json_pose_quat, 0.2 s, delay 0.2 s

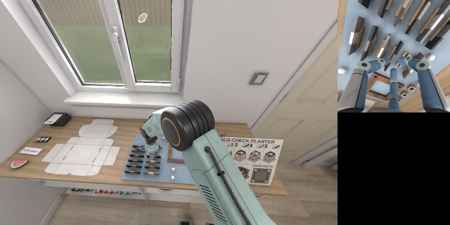R 410 342 68, 0 0 -100, 100 1 0, 24, tips 0 -20 147, 17 10 147, -17 10 146. Base. Camera 54 215 790, 73 5 -69, 6 -100 0
{"arm": {"position": [0.410, 0.342, 0.068], "rotation": [0.000, -0.704, -0.710, -0.003], "gripper": 0.024, "thumb": [0.000, -0.020, 0.147], "index": [0.017, 0.010, 0.147], "middle": [-0.017, 0.010, 0.146]}, "base": [0.000, 0.000, 0.000]}

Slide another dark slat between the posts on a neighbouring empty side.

{"arm": {"position": [0.411, 0.341, 0.040], "gripper": 0.023, "index": [0.018, 0.010, 0.146]}}
